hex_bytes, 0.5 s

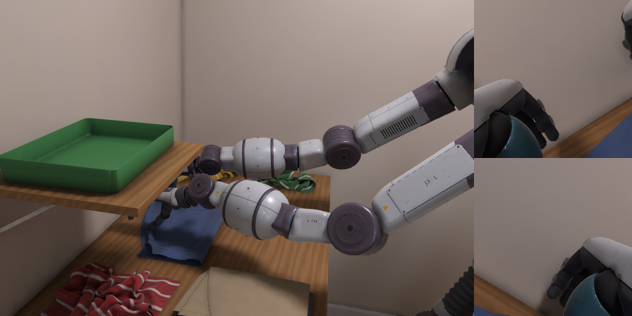R -281 623 1376, -48 87 10, -84 -50 21, 47, tips 21 24 153, 30 92 155, 6 91 154. L -270 619 1150, -49 86 13, 84 51 -21, 46, tips 21 -25 153, 30 -92 154, 6 -91 154. Base. Camera 669, 1 33 94, 100 -4 0

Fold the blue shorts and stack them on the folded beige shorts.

7FA85879982A7F07F77CF8017A68018008588058008597FF7F87927AD7CA8137F57C77FE8668007FA7A27FF8007AA7F5800800800
